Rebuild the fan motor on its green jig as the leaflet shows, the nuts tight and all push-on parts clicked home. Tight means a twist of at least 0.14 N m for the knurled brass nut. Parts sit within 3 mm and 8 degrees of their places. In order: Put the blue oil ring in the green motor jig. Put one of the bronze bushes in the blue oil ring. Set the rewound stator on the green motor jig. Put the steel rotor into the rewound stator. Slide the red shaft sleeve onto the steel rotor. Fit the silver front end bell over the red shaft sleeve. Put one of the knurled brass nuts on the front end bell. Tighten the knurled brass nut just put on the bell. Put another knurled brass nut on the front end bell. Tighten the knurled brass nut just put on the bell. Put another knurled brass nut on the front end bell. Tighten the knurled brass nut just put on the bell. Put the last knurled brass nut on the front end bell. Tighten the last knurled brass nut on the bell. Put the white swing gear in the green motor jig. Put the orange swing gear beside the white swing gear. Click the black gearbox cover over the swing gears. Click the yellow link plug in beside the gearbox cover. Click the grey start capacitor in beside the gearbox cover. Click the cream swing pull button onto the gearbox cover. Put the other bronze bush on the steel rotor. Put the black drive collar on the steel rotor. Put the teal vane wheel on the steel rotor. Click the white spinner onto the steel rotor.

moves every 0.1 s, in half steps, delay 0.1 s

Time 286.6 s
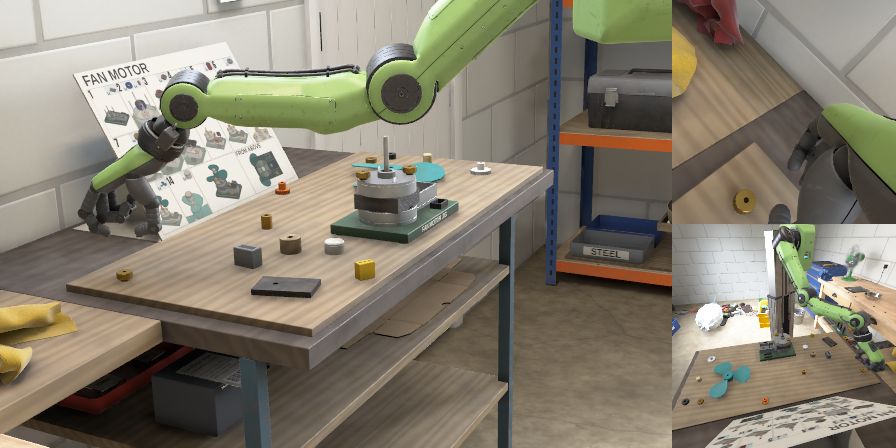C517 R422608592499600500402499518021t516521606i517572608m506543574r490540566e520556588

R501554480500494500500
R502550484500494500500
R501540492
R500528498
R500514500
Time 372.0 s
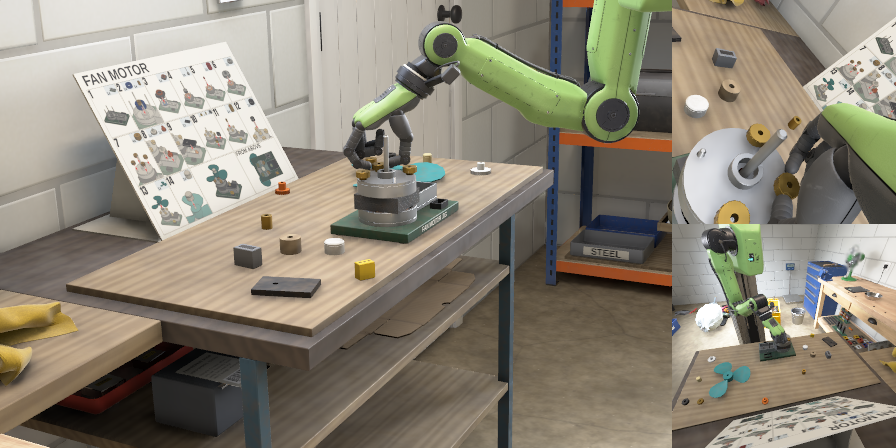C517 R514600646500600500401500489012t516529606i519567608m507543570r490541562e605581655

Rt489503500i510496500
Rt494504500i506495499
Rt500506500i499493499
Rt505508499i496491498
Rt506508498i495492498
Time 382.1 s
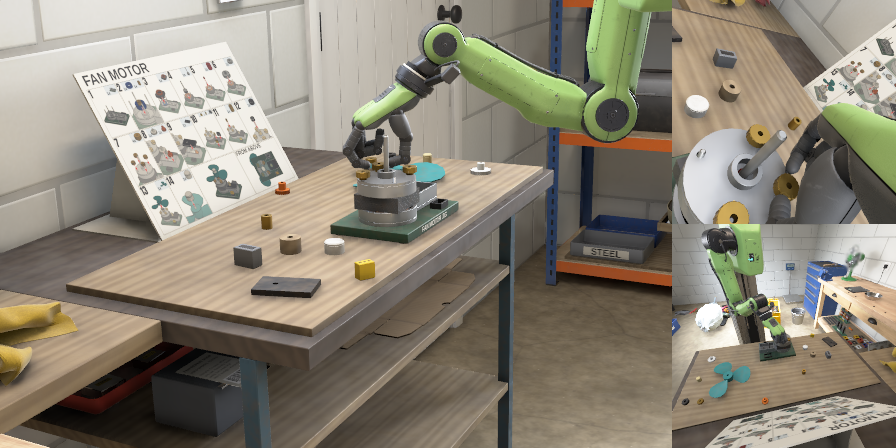C517 R514600646500600500401500489013t518528606i517568608m507544571r490541563e605581655

R500480500
R500452500
R500424500
R500408500500498500500t500498500i500502500
R493414509502500500500t499495500i499505500
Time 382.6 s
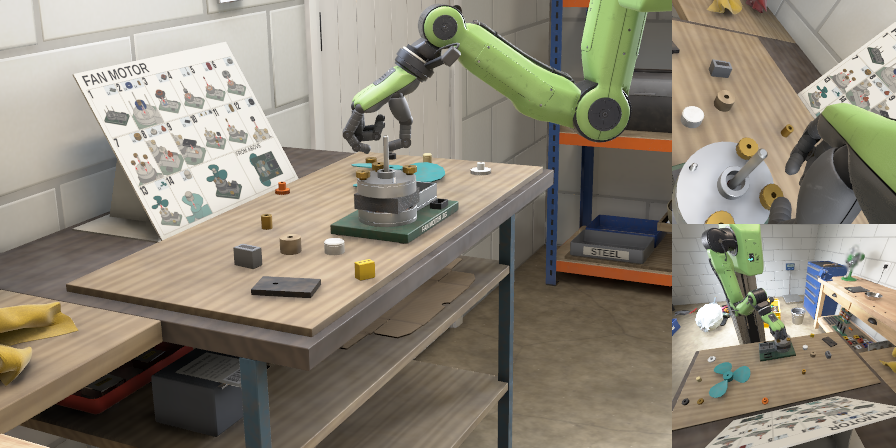C517 R514588646499600500401499488013t517527606i517567608m507543574r490540566e597580654

R483430522504506499500
R467472543506512499500
R452516563508518499500
R446542575510520500500
R444548576510518502500
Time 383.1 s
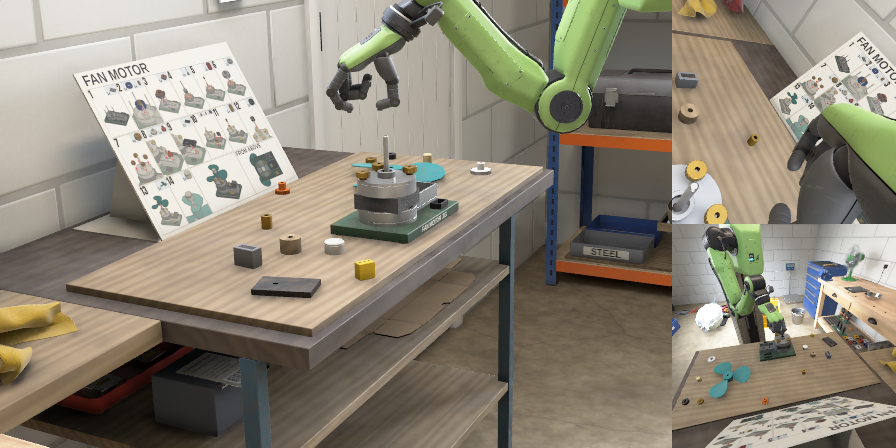C517 R508579655500600504400500496021t516522606i517572608m507543574r490540566e587577662

R444548576510516502500
R443548578510514502500
R443548580510512502500
R443550580510510500500
R443548578510510500500
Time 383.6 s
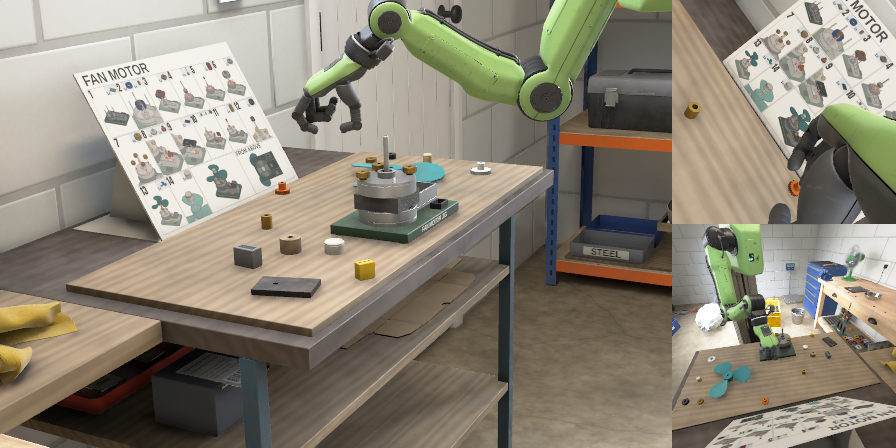C517 R493592675502599513401500511021t516522606i517572608m507543574r490540566e583574675

R444546576508508501500
R449544569508504501500
R458538562508502501500
R468532548506502501500
R476526537504500501500
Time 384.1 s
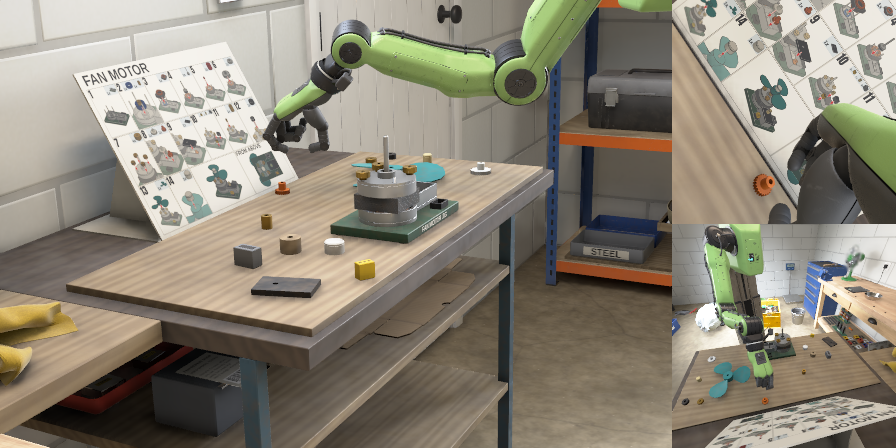C517 R480604694504598520401501517021t516522606i517572608m507543574r490540566e574568682

R485516520
R495506509
hold
R502500500
hold
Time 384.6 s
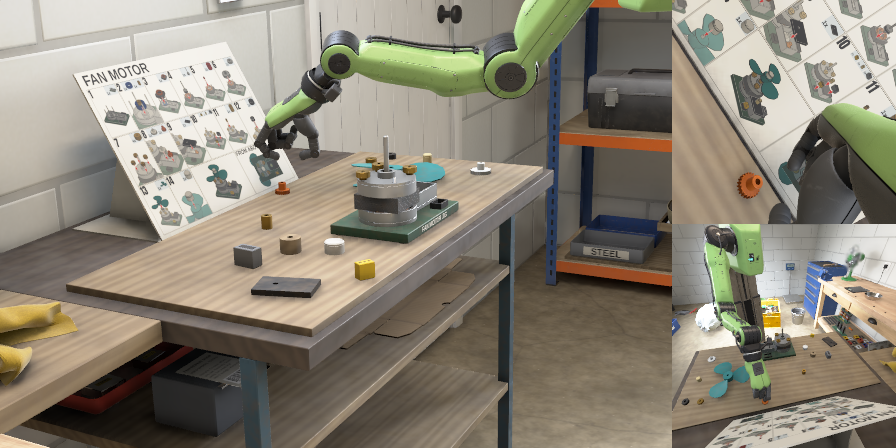C517 R476607699504597522401500517021t516522606i517572608m507543574r490540566e571566683

R500500500500500500500
B500500498
B500500488
B500500471
R502500502 B500500454
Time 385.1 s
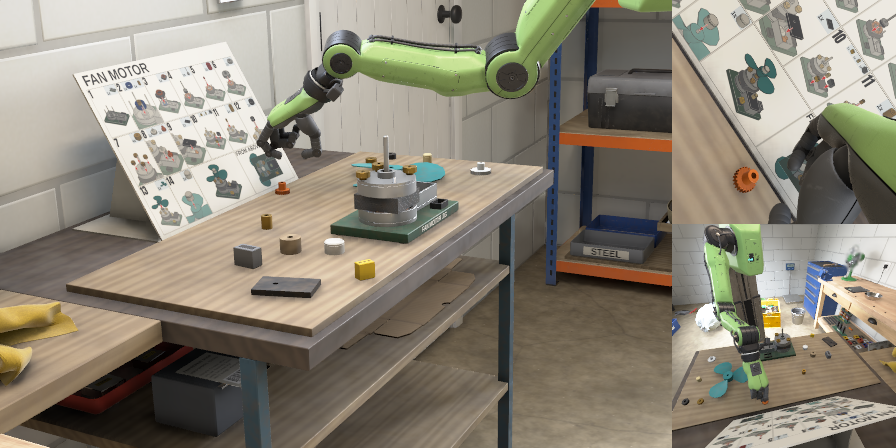C517 R479607705505597522402500521021t516522606i517572608m507543574r490540566e574566685

B500500441
R502500502 B500500433
B500500431
B500500435
B500500443
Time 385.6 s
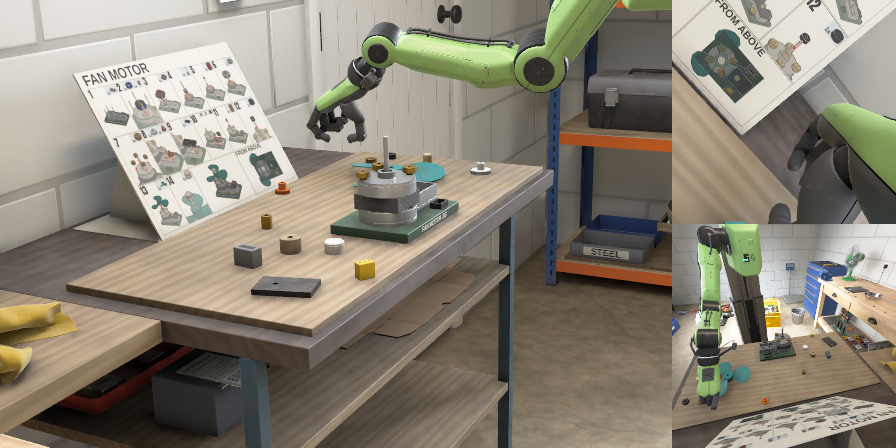C517 R504607739510597520410500543021t516522606i517572608m507543574r490540566e591566698

B500500457
B500500473
R498500498
R497500495
hold
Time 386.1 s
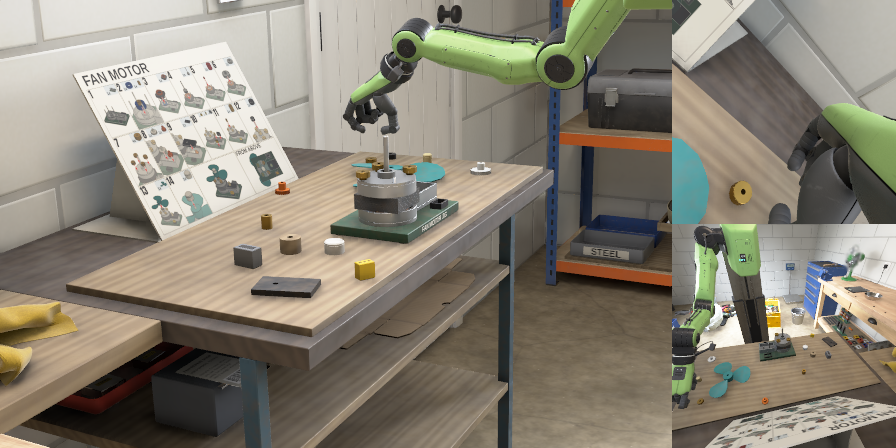C517 R515607750511597519414500551021t516522606i517572608m507543574r490540566e599566701

R500498500
hold
hold
R500500500
hold
hold
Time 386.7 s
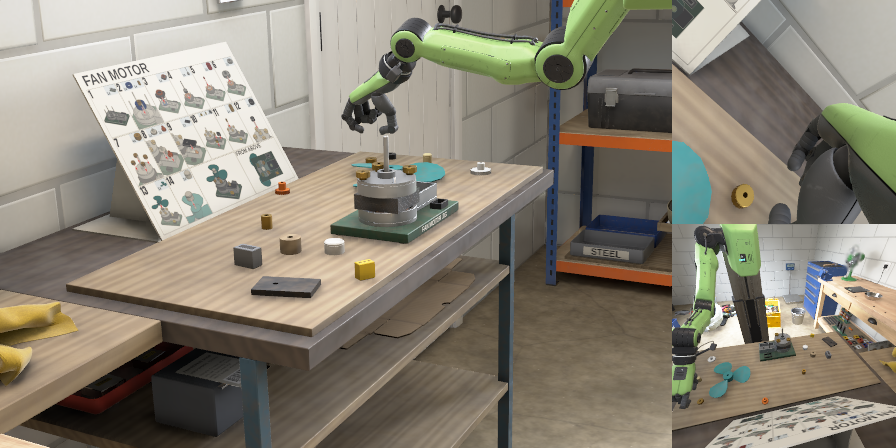C517 R515607749511597519414500550021t516522606i517572608m507543574r490540566e598566701

R499524496500496500500
R497550491500494500500
R498560490500494500500
R497552493500494500500
R498540498
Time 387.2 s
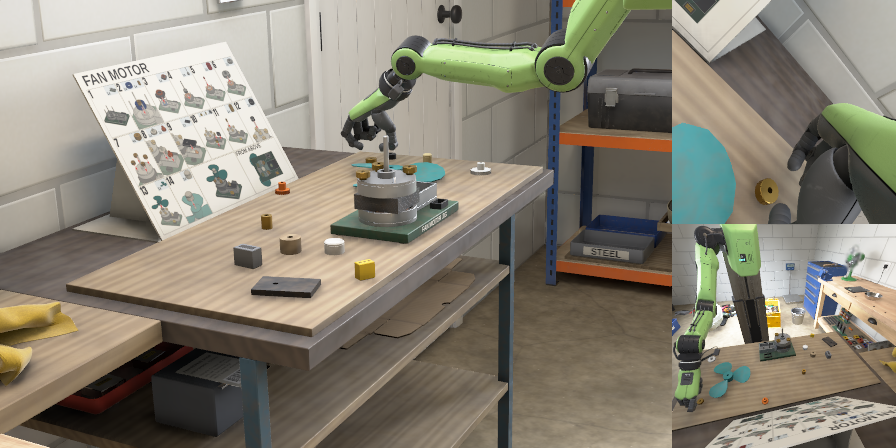C517 R514618748511597520411500546021t516522606i517572608m507543574r490540566e598567699

R500528498500498500500
R500514498
hold
R500500500
hold
Rt501504500i501495500
Rt501505500
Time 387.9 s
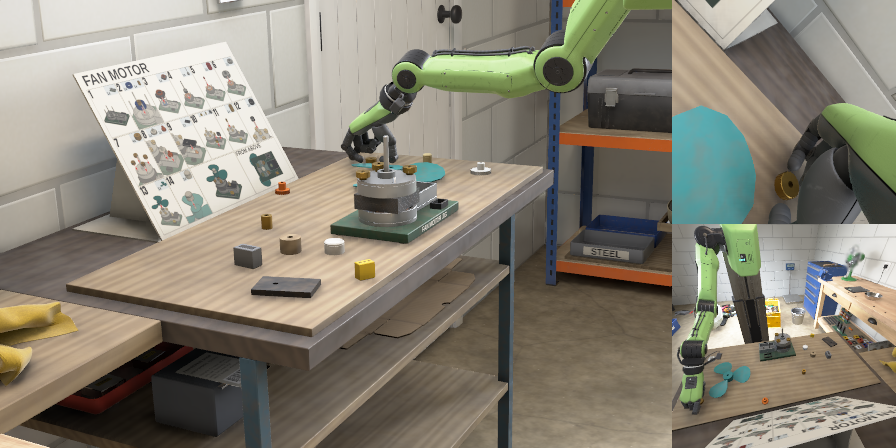C517 R514622748510597520411500546020t516522606i517571608m507543574r490540566e598567698

Ri501495500
Ri500495500
Rt500501500i500495500
Rt500502500i500495500
Rt501503500i501495500
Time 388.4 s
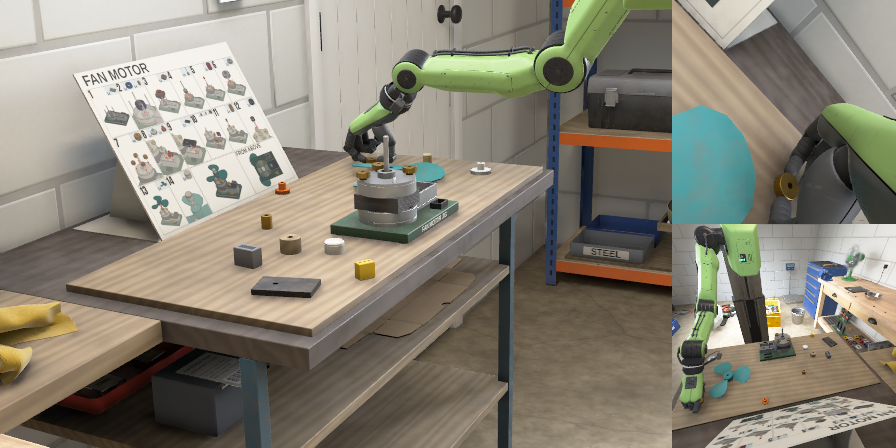C517 R514622748510597520411500546011t517527606i518564608m507543574r490540566e598567698

Rt500504500i500499500
Rt500501499i500498498r500500499
Rt500503498i501496497m500500498r500500497
Rt500504498i501494497m500500497
Rm500500497r500500497
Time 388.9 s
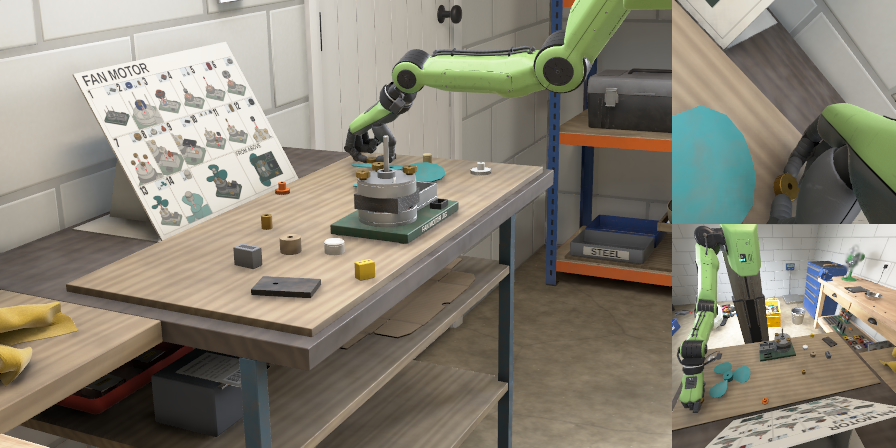C517 R514622748511597520411500546008t518530606i518562608m507543572r490540564e598567698

Rt500504499i501493498m500500497r500500497
Rm500500497
Rm500500497r500500497
R500496500t500504498m500500497r500501497
R500472500
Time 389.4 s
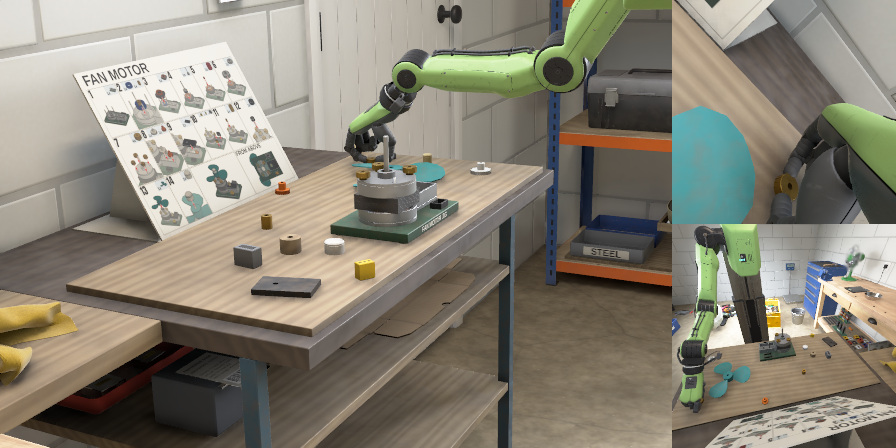C517 R514622748511597520411500546008t517530607i518562609m507543567r490540560e598567698

R500442498502504500500m500500497r500501497
R512418488
R526410476500506500500
R545420458m500501498r500501499
R561434443
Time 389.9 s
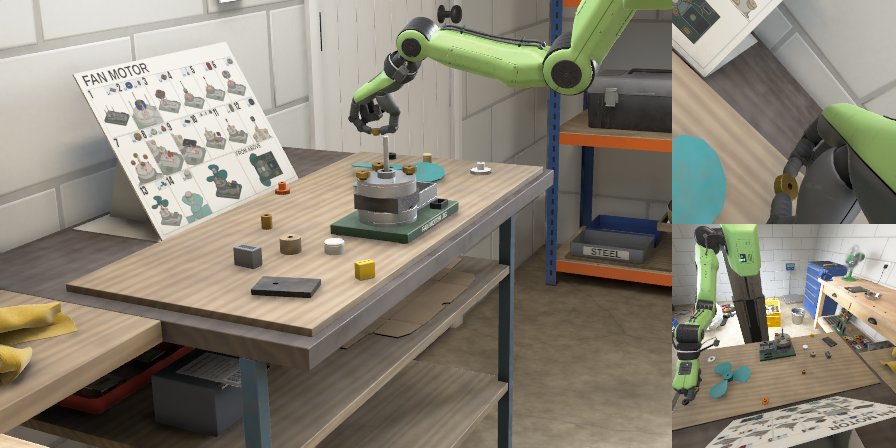C517 R519602743510597520413499549008t517530607i518562609m507544564r490542556e604569699

R571444434
R573446434
R573448432500498498500
R571448432500496498500
R571448432498496498500
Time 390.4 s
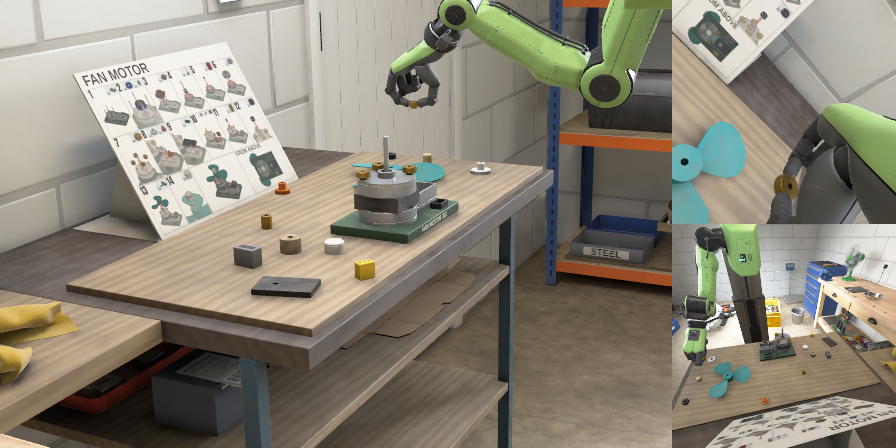C517 R538588726510597521412499547008t517530607i518562609m507544563r490542556e619574696

R569450436498496498500
R562456441498494498500
R552462449498494498500
R541472460498496498500
R531478470498496498500
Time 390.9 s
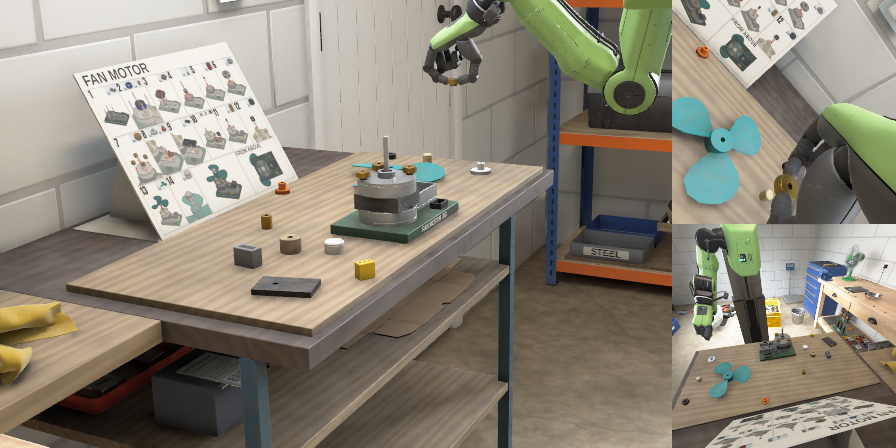C517 R553577712509597520410500543008t517530607i518562609m507544563r490542556e626577692

R517488482
hold
R498500500500500500500
hold
R500500500
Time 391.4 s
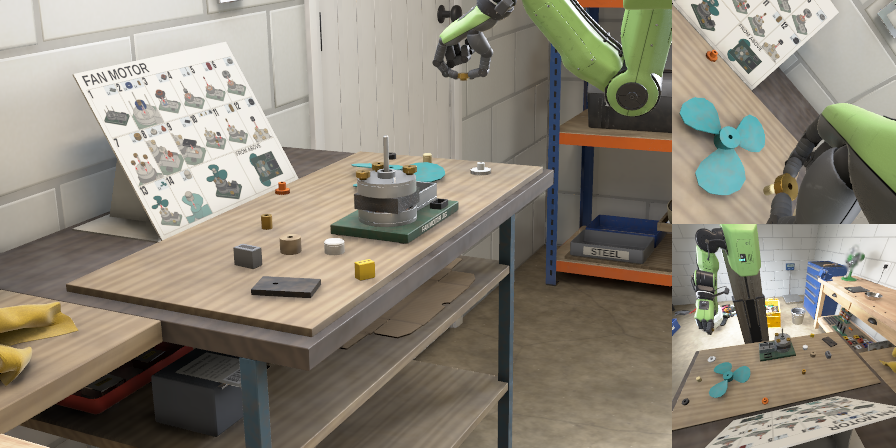C517 R555575709510597520409500542008t517530607i518562609m507544563r490542556e627577691

hold
B500500506
B499500516
B499500529
B498500540
R498500498 B498500551
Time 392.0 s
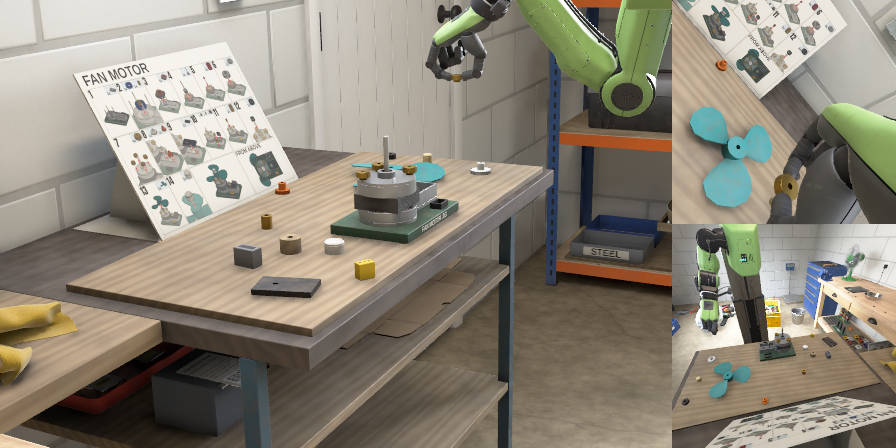C517 R549575703508597521407500536008t517530607i518562609m507544563r490542556e622577690

B497500559
B497500567
B497500572
B497500577
R498500498 B496500579
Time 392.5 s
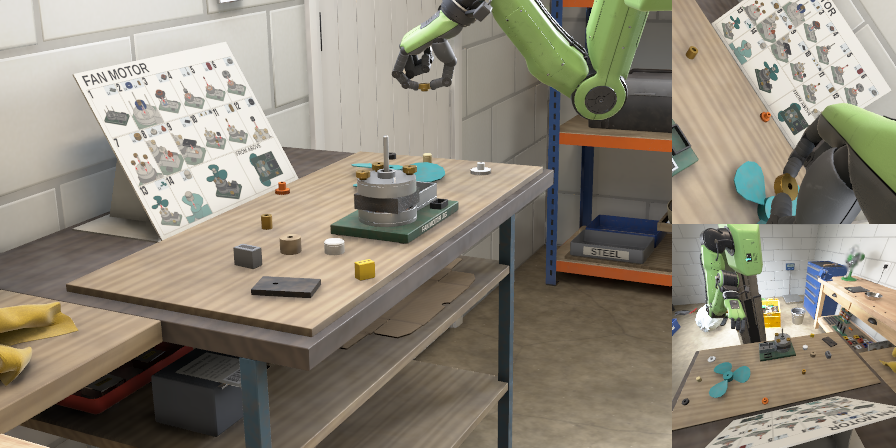C517 R532575679503597522401500511008t517530607i518562609m507544563r490542556e605577685

B496500581
R500498498500500500500 B496500580
B497500577
B497500571
B497500565
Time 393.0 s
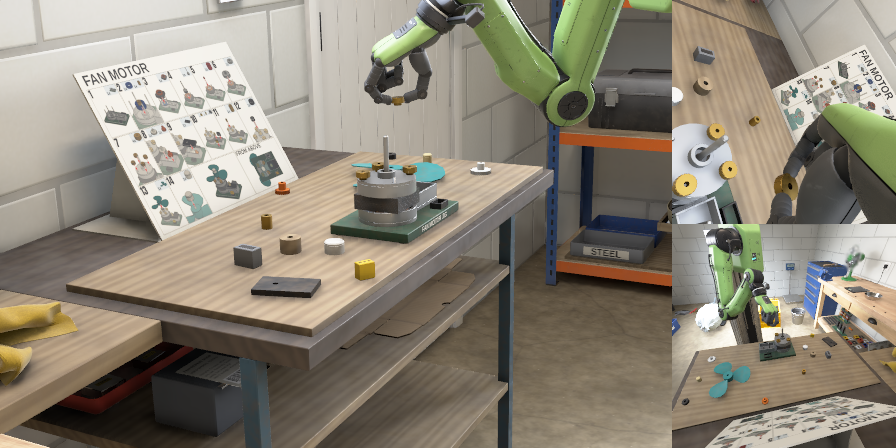C517 R521575647497598522401500483008t517530607i518562609m507544563r490542556e589577673

B497500557
R502500500 B498500547
B498500537
B499500526
R500500502 B500500514
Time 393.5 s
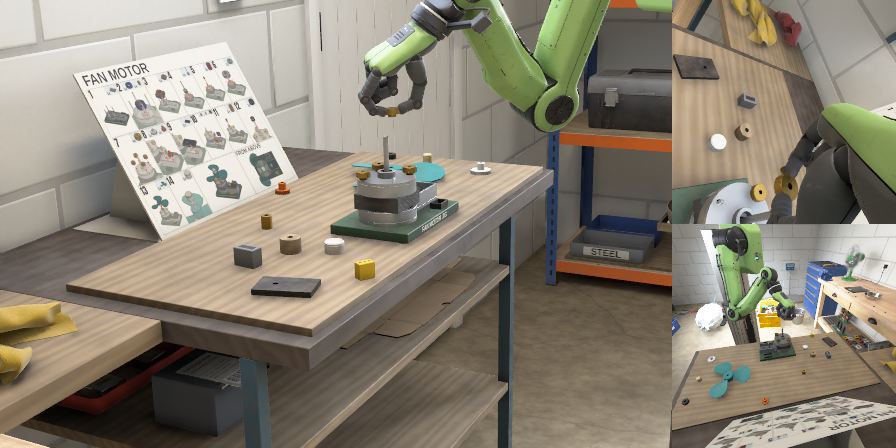C517 R518575628493597521406500467008t517530607i518562609m507544563r490542556e582577665

hold
hold
R502500500
hold
hold
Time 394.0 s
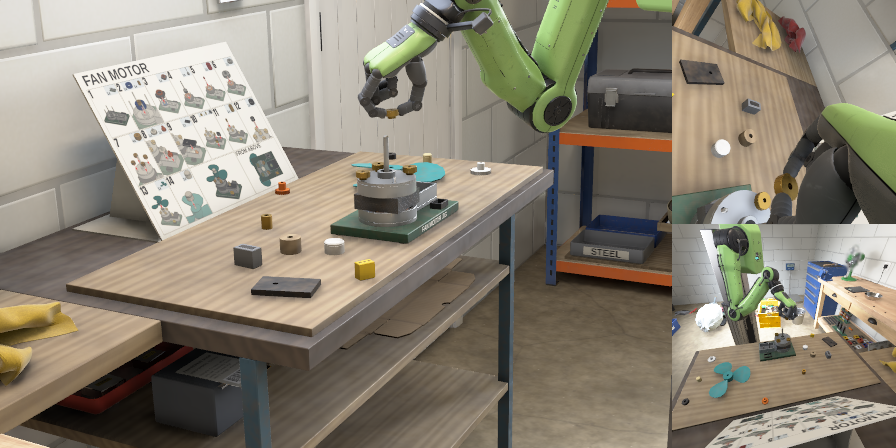C517 R518575628493597521406500467008t517530607i518562609m507544563r490542556e582577665

hold
R499524504
R499550506500498500500
R501568506500494500500
R502572502500492500500
R502566500500492500500
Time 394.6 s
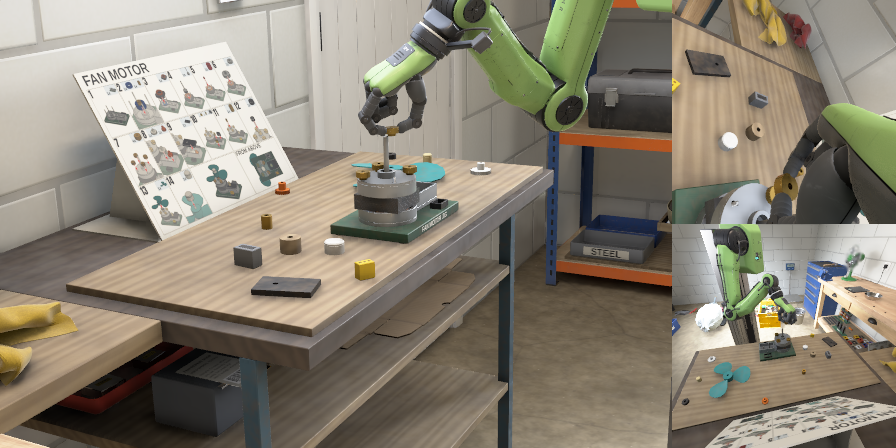C517 R518586629492597521407501464008t517530607i518562609m507544563r490542556e591578670

R500554498500494500500
R500538498500496502500
R500524500500496502500
R502512500
hold
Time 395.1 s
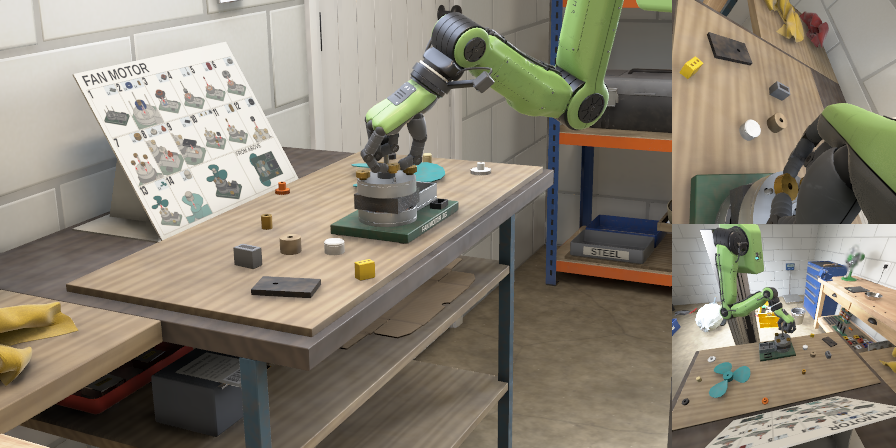C517 R518597629491597521408500460008t517530607i518562609m507544563r490542556e596578672

R500500498
hold
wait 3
R500498498
hold
hold
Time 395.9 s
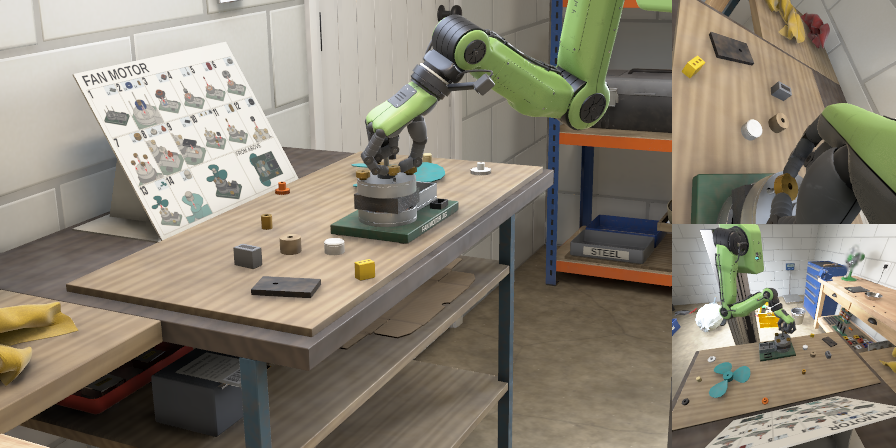C517 R518597628491597521409500459008t517530607i518562609m507544563r490542556e597578672

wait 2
R502502500
R502504500500500500500
R500506500
R500506500
R500506500
R500508500
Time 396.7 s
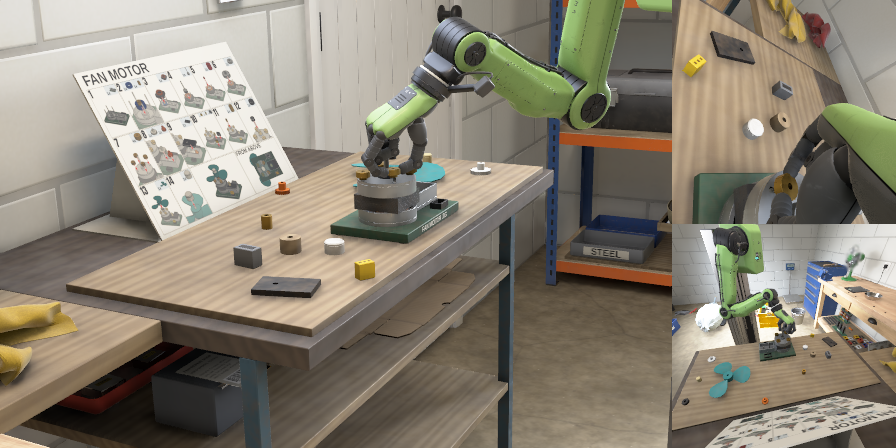C517 R518598629491597520409500459008t517530607i518562609m507544563r490542556e597578672

R500510500
hold
R500502500500498500500
hold
R500500500500500500500t499502498i501494497m500501500r500501500
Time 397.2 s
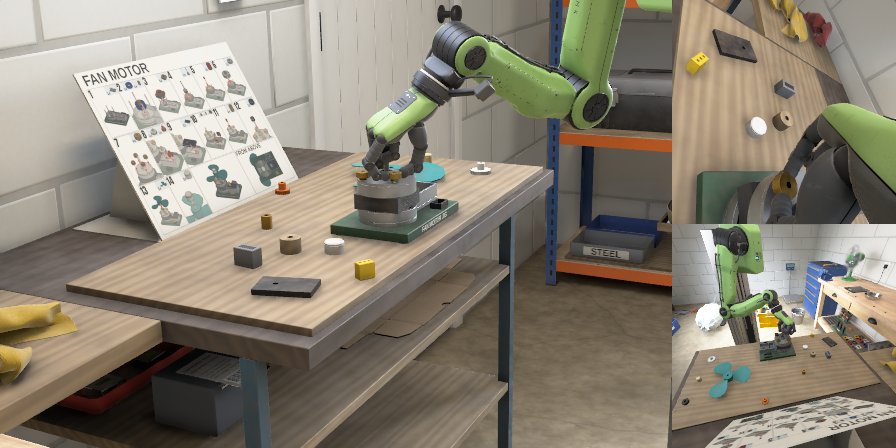C517 R519600629491597520409500459008t518530607i518562608m507544563r490542556e598578672

Rt500504499i500496499m500500501r500500501
Rt500500499i500502500m500500502
Rt500497500i500505500m500499503r500499502
Rt497498500i503504500r500499502
Rt493499500i508501500m500500502r500499503
Rt489502500i511497500m500500502
Rt489503500i509496500
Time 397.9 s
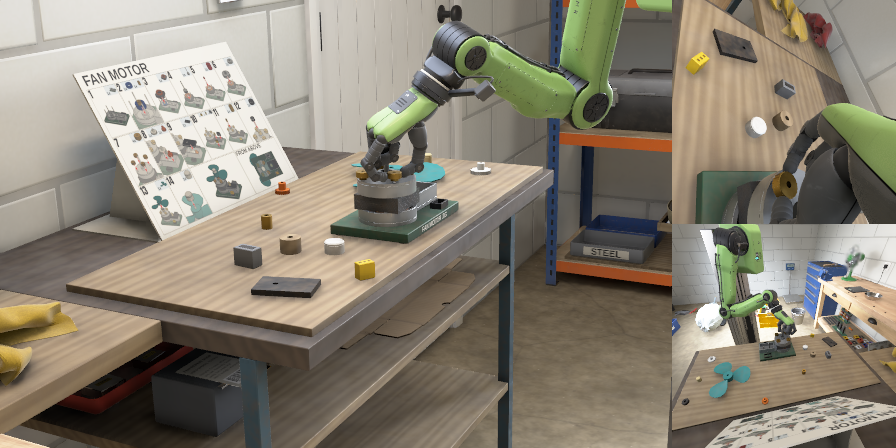C517 R519600629491597520409500459012t513528607i523566609m507544566r490541559e598578672

Rt494504500i504495500m500500502r500500501
Rt500505500i499494499r500500501
Rt505507499i496492498
Rt506506499i496494498r500500501
Rm500500501
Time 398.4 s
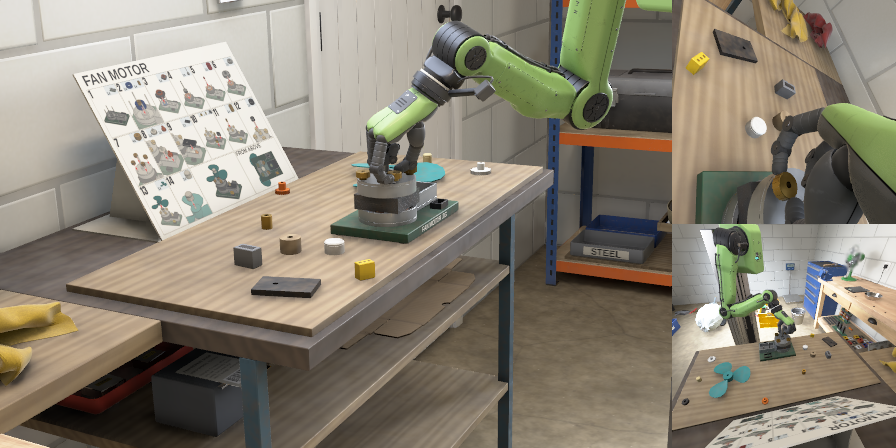C517 R518600629491597520409500459003t507534607i528559608m507544569r490541561e598578672

Rt505504498i496496498
Rt506503498i495496498
Rt507503498i495497498
Rt508503498i495496498
Rt509503497i495496497r500500501
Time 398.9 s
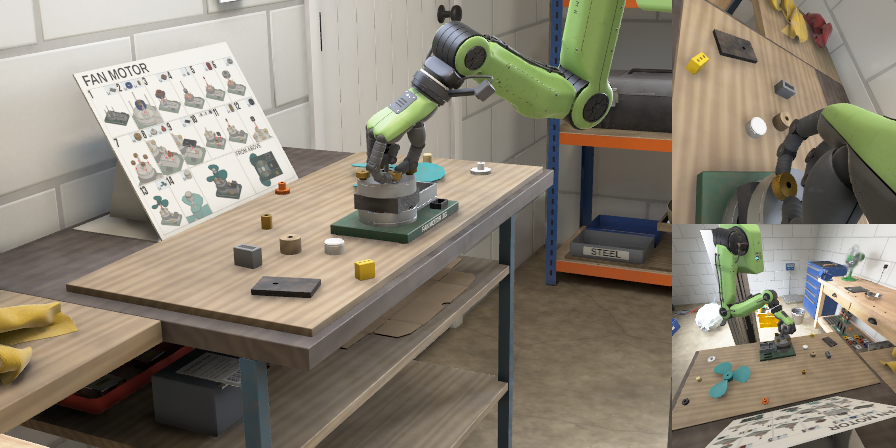C517 R519600629491598520409500459004t509533607i524561609m507544569r490541562e598578672

Rt509503497i496495497
hold
R498500498t504498500i499498499
Rt502497500i499501499
Rt502496500i499503499
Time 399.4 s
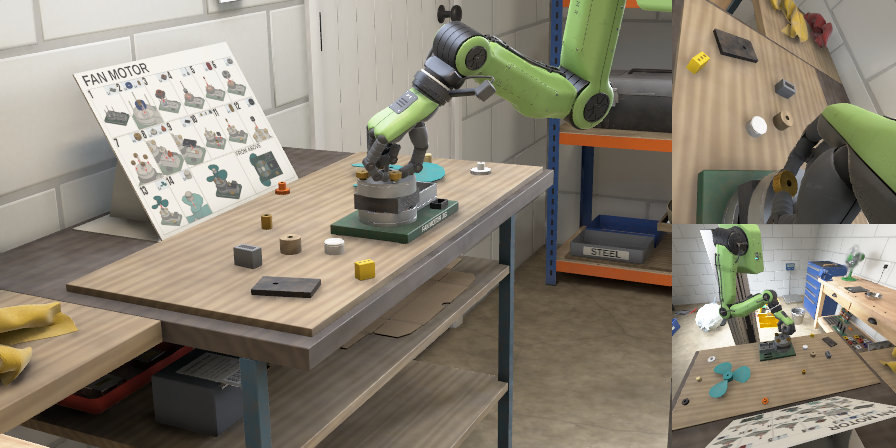C517 R519600629491598520409500459007t518531607i518563609m507544569r490541562e598578672

Rt500498500i500503499
Rt495499500i505502500
Rt489501500i510498500
Rt487502500i512496500
Rt491504500i507495500
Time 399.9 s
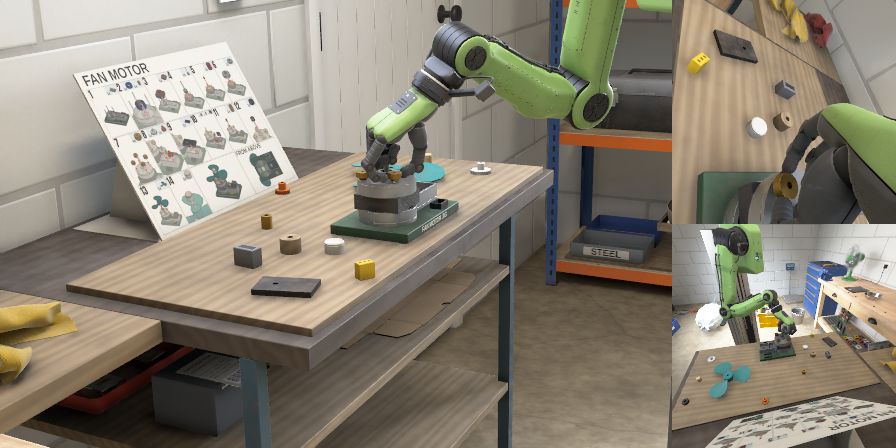C517 R519600628491598520409500459012t514528607i523566609m507544569r490541562e598578672

Rt498505499i502494499
Rt503507499i497493498
Rt505507499i496493498
Rt505505499
Ri497496499
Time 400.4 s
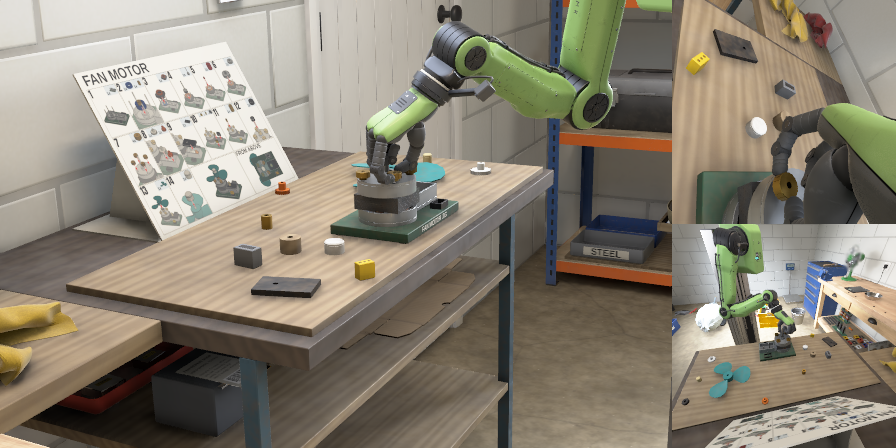C517 R519600628491598520409500459002t507534607i528558608m507544569r490541562e598578672

Rt506503498i496497498
Ri495497498
Rt507503498i494497498
Rt508503498i494496498
Rt508503497i495495497
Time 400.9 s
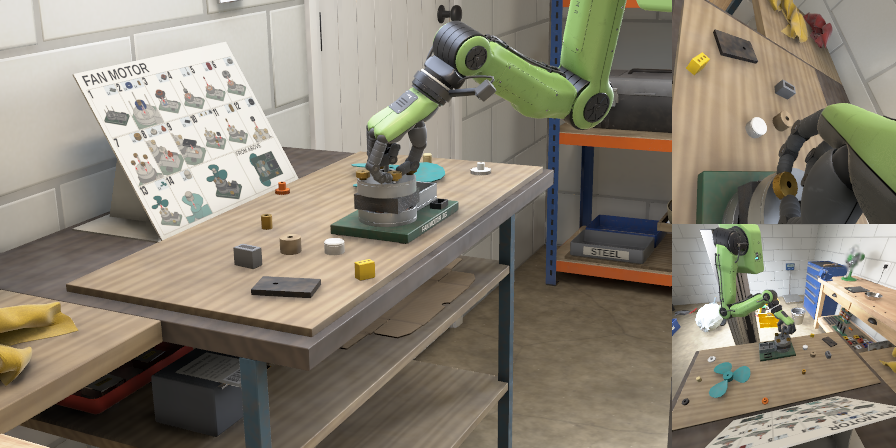C517 R519600629491598520409500459006t512532608i522562609m507544569r490541562e598578672

Rt507504497
Rt506504497i499494497
Rt503498499i499500499
Rt502497500i499503499
Rt501497500i500504499
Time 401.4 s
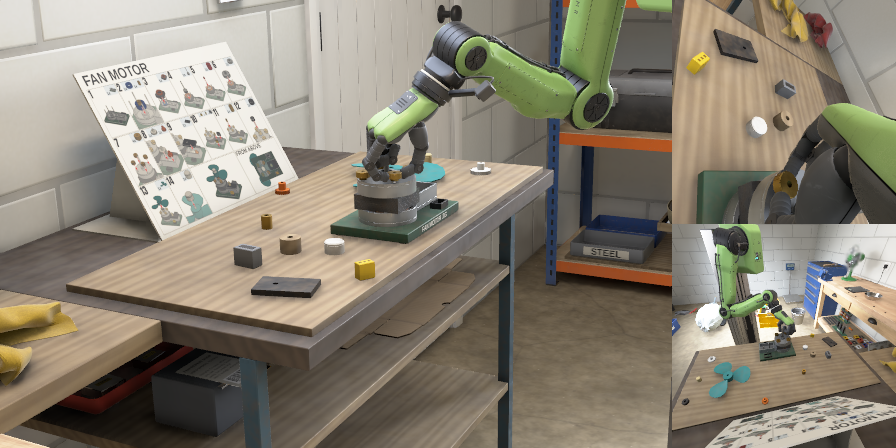C517 R519600629491598520409500459009t519529607i517564609m507544569r490541562e598578672

Rt497498500i503502500
Rt491500500i508500500
Rt487502500i511497500
Rt488503500i509496500
Rt495504499i504494499
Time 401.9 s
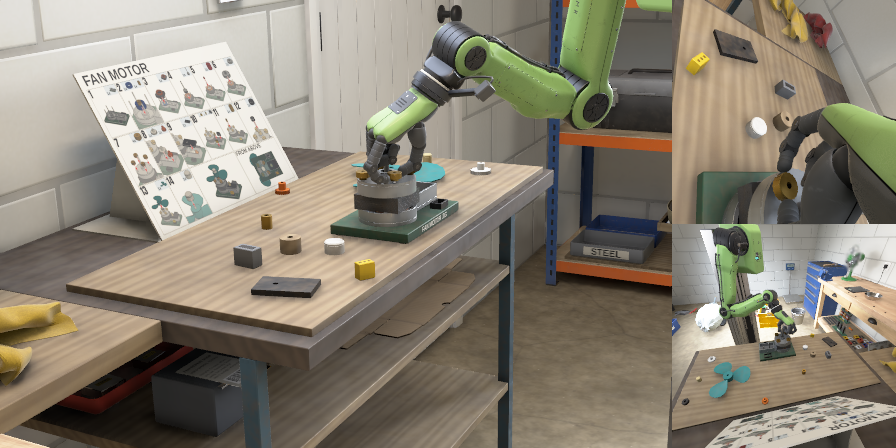C517 R519600628491598520409500459010t508529607i527564609m507544569r490541562e598578672

Rt501506499i499493498
Rt505508499i496492498
Rt505506500
Rt505504499i496496499
Rt506504498
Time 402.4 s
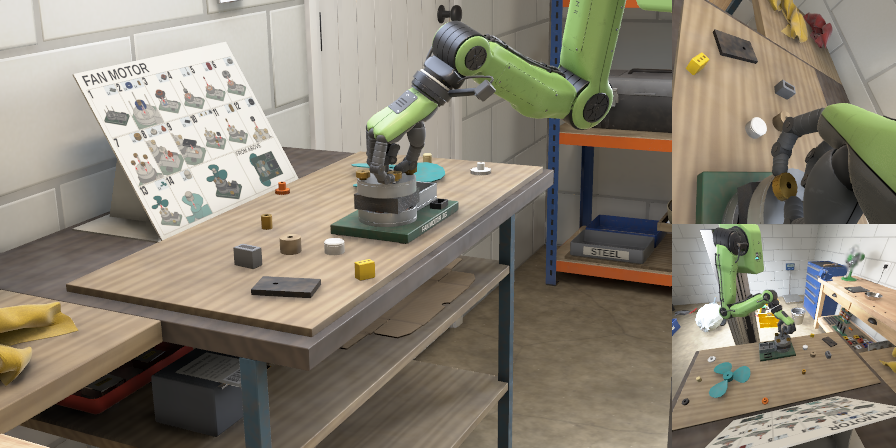C517 R519599628491598520409500459003t507533607i528559608m507544569r490541562e598578672

Rt506503498i495497498
Rt507503498i495497498
Rt508503497i495496497
Rt508503497i495495497
Rt507504497
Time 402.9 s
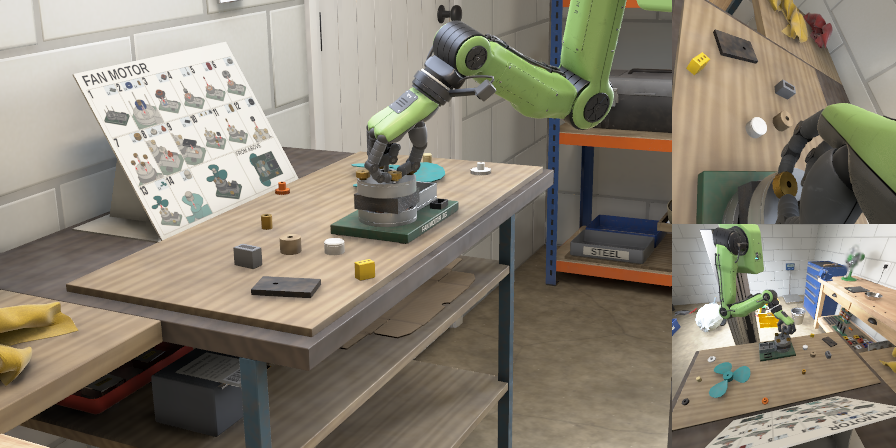C517 R519600629491598520409500459006t514532607i521563609m507544569r490541562e598578672

Rt506504498
Rt503498500i499499499
Rt502497500i499502499
Rt502497500i499504499
R498500500t499498500i501503500
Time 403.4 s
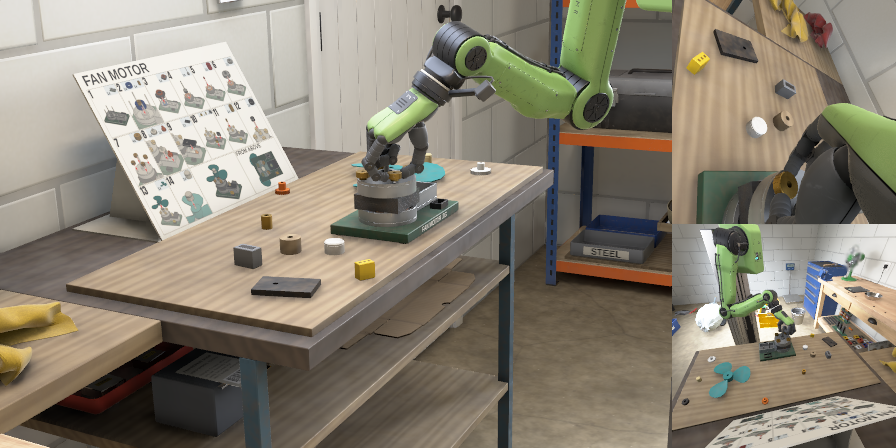C517 R519600628491598520409500459011t519529607i517565608m507544569r490541562e598578672

Rt494499500i506501500
Rt489501500i511498500
Rt487503500i511495500
Rt492504500i506495500
Rt499506499i501494499
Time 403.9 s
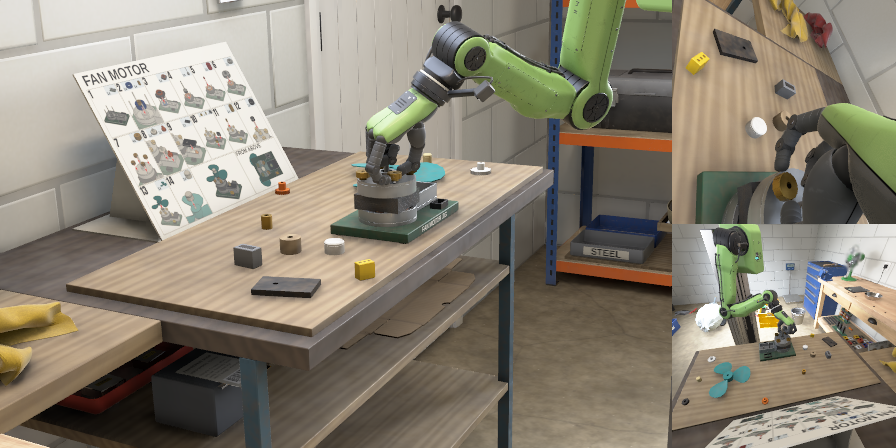C517 R518600628491598520409500459008t505530607i530562609m507544569r490541562e598578672

Rt504507499i497493498
Rt505507499i496493498
Rt505505499
Rt505504498i496496498
Rt506503498i496497498
Rt507503498i495497498
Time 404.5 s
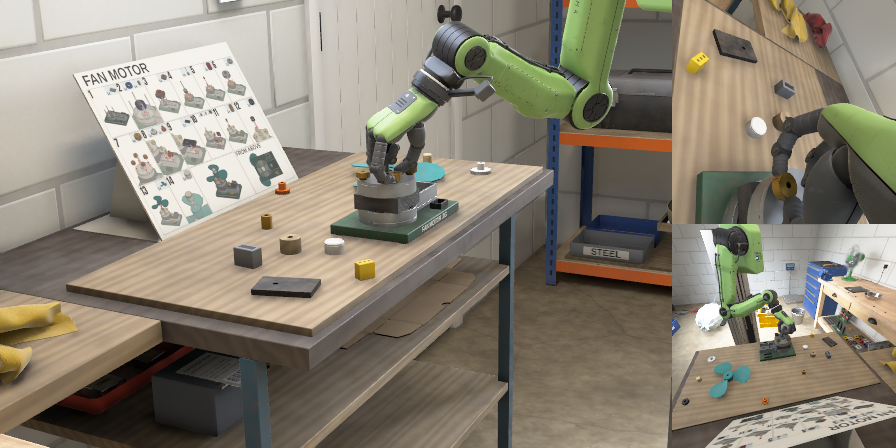C517 R518600629491598520409500459003t508533607i527559609m507544569r490541562e598578672

Rt508503498i495497498
Rt508503497i494496497
Rt508503497i495495497
Rt507504497
hold
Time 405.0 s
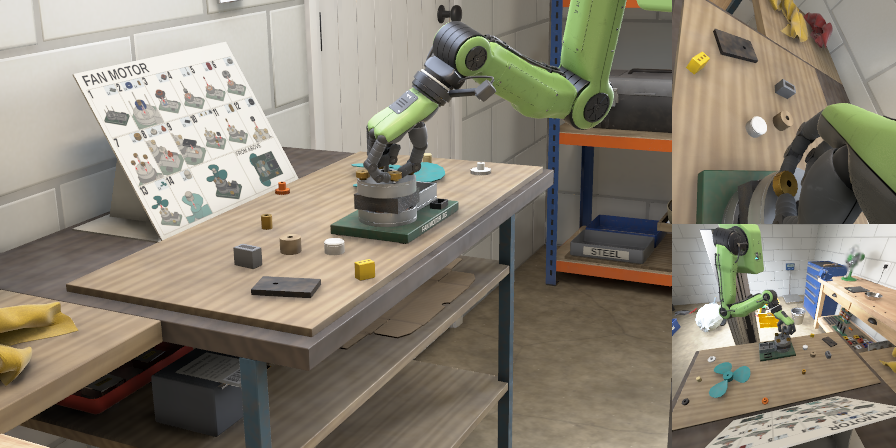C517 R519600629491598520409500459007t516532607i519563609m507544569r490541562e598578672

Rt502498499i499501499
Rt502497499i499504499
Rt500497500
Rt496498500i504502500
Rt490500500i509499500
